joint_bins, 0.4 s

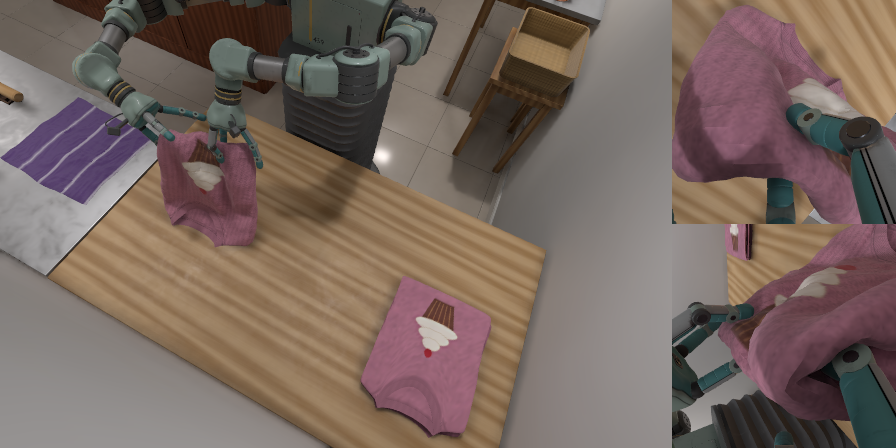R joints 89 48 -89 71 -57 80 -77, 589 -188 262, 4 86 -51, -40 -46 -79, 123, tips 0 -104 134, 1 1 142, -89 51 136. L joints 107 1 -101 87 -128 96 47, 561 -76 247, 44 3 -90, 88 -22 42, 59, tips 0 10 148, 79 -46 142, -7 -9 147. Torso joints 372. Base. Camera 963 391 1003, -43 -15 -89, -45 89 7

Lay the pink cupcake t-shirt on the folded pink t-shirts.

140 110 133 103 125 154 106 220 128 128 128 128 128 128 128 128 128 145 133 133 120 143 144 120 79 128 128 128 128 128 128 128 128 128 128 128 128 128
